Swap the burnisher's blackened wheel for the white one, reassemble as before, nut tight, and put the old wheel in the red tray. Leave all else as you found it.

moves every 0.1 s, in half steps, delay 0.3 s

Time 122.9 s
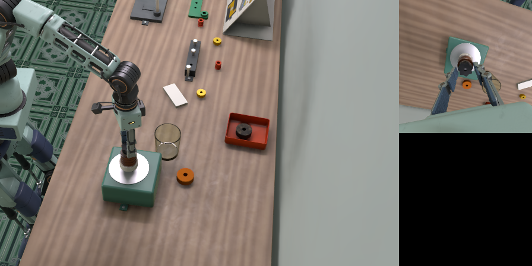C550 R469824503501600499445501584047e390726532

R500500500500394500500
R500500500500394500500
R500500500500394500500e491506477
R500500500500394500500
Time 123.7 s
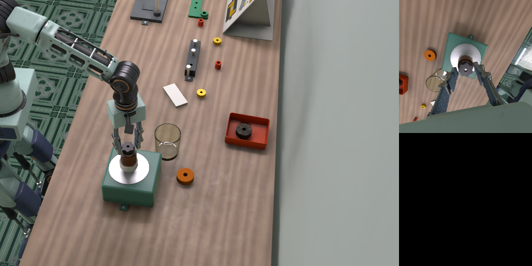C550 R469824503501600499427500432047e387727524

R500500500500490500460
R500502500500542500460
R502500501500580500461
R500500500500600500500
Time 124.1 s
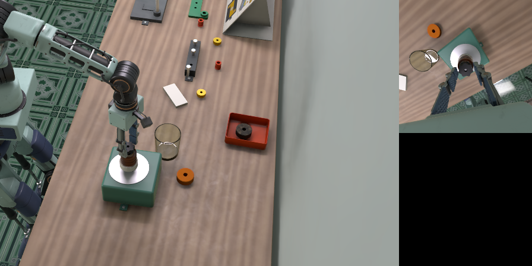C550 R468824503501600499452499412040e386728522

R502502501500606500500
R502502501500610500500
R502502501500608500500
R502502501500608500500
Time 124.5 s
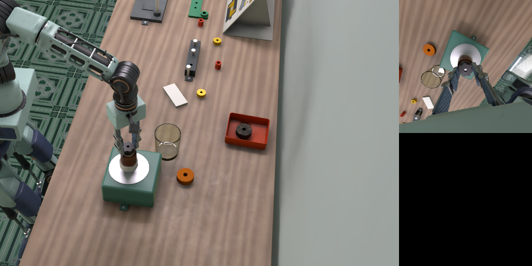C550 R468824503501600499404500472037e388727526

R502502501500606500500e504496512
R502502501498602499500
R502502501500576500500
R502502501500552500500
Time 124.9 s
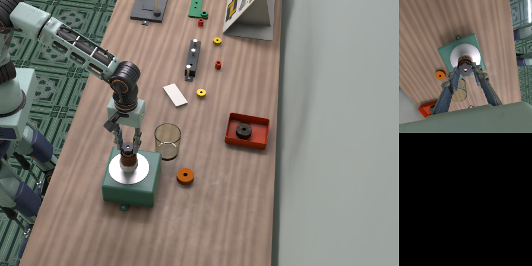C550 R468824503501600499410501543037e389726530

R502502501498540499500
R502502501500536500500
R502502501500534500500
R502502501501540498500
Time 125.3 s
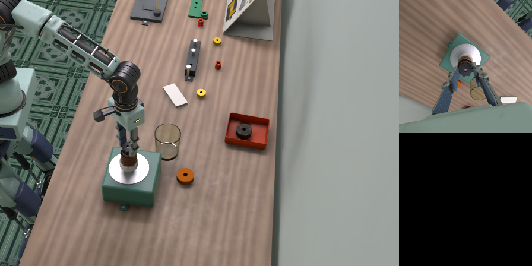C550 R468824503500600499441501581037e390726532

R502502501499566497500
R502502501498592499500
R502502501500604500500
R502502501500606500500
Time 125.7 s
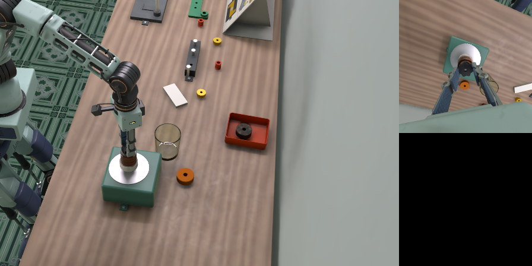C550 R468824503501600499471501596037e391725533

R503502499500608500500
R503500499500604500500
R500500500500472500500
hold
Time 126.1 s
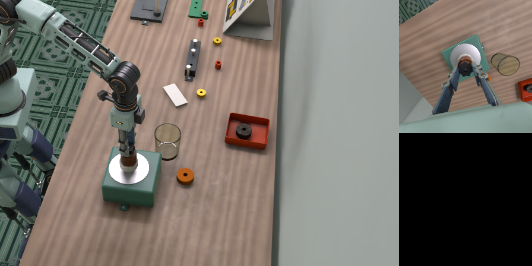C550 R468824503501600499548500588037e392725537

hold
hold
hold
R499500502500518500500
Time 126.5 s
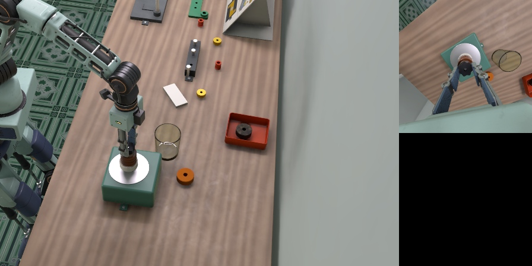C550 R469824503501600499537500593036e392725536

R499500502500538500500
R499500502500544500500
R499500502500540500500
R499500502500536500500
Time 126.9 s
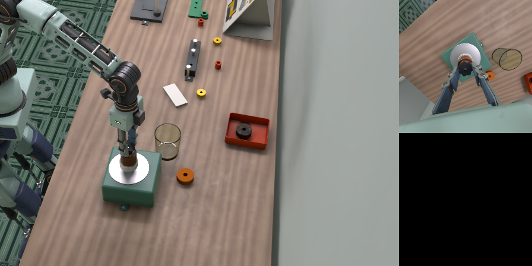C550 R469824503501600499549500587036e392725537

R499500502500532500500
hold
R500500500
R500500500500506500500
